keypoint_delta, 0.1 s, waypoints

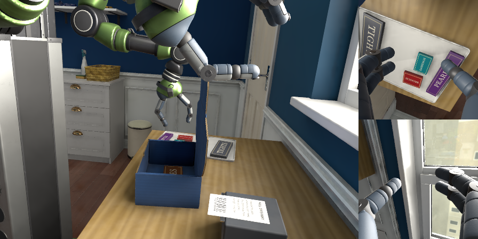R 96 -10 330, 95 31 -1, 31 -95 0, 50, tips 0 -34 146, 12 32 147, -12 32 147. L 5 256 916, 27 96 -1, -96 27 2, 67, tips 0 43 145, 12 -42 147, -12 -42 146. Base. Camera 378, 2 27 96, 100 -6 0

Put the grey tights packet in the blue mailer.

R501500499497505501501497500t500500500i500500500m500500500 L538504550480500503492509505t500500500i500499500m500499500 B501500500
